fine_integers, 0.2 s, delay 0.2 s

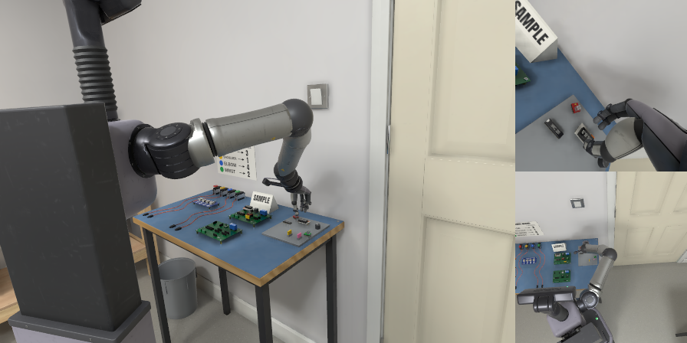R 531 -345 61, 0 0 -100, 91 -42 0, 26, tips 13 20 104, 20 59 105, 5 59 105, -9 34 56. Base. Camera -525 -531 495, 92 29 -25, 28 -96 -7
53097,-34458,6114,-26448,-16945,46,2632,1293,1971,10424,2031,5875,10536,514,5851,10493,-874,3364,5560,0,0,0

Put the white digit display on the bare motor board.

53500,-35276,5958,-26391,-16962,37,2635,1311,2023,10428,2027,5794,10534,521,5794,10489,-877,3382,5518,-1,7,2
